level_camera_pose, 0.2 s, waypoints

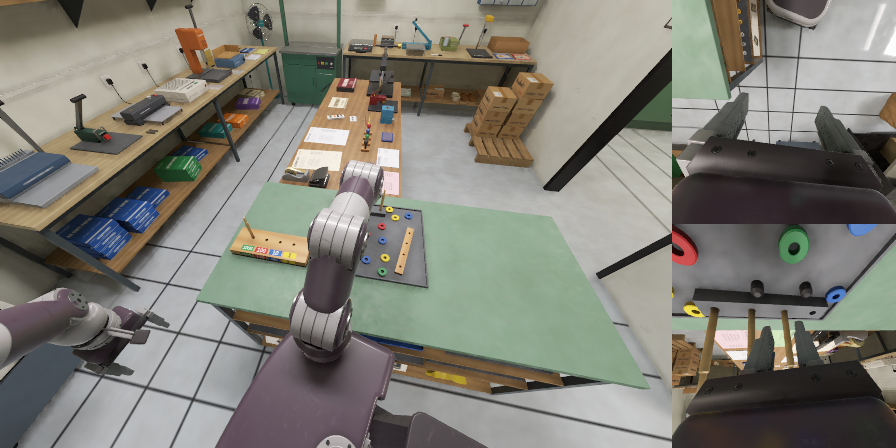R 101 699 703, -10 83 56, -99 0 -17, 31. L -453 590 119, 0 100 0, -32 0 -95, 94. Base. Head -65 50. Camera 803, 0 77 64, 100 0 0
R525675426490583556401500483031 L387648280500600500468500405094 B500500500 E500500

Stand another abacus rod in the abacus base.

R523675435490583555401500483026 L387648280500600499467499406094 E503500
